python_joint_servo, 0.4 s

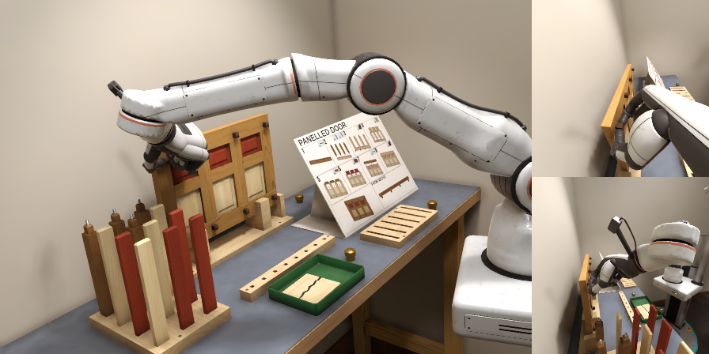R joints -25 48 49 -91 110 120, 827 94 289, 64 -28 -72, -38 -93 2, 2, tips 24 50 154, 26 83 157, 9 64 89, -15 61 79, -31 60 72. Torso joints 471. Base. Camera 99 1050 610, 42 -85 -30, -91 -41 -11
arm.servo_j([-0.432, 0.839, 0.847, -1.592, 1.914, 2.095])
arm.gripper.move(0.002)
arm.move_thumb(0.024, 0.050, 0.154)
arm.move_index(0.026, 0.083, 0.157)
arm.move_middle(0.009, 0.064, 0.089)
arm.move_ring(-0.015, 0.061, 0.079)
arm.move_little(-0.031, 0.060, 0.072)
torso.move(0.471)
base.move(0.000, 0.000, 0.000)

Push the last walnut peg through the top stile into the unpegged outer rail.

arm.servo_j([-0.448, 0.757, 0.984, -1.578, 1.891, 2.161])
arm.gripper.move(0.009)
arm.move_thumb(0.024, 0.044, 0.155)
arm.move_index(0.025, 0.088, 0.157)
arm.move_middle(0.009, 0.061, 0.099)
arm.move_ring(-0.015, 0.059, 0.085)
arm.move_little(-0.030, 0.055, 0.078)
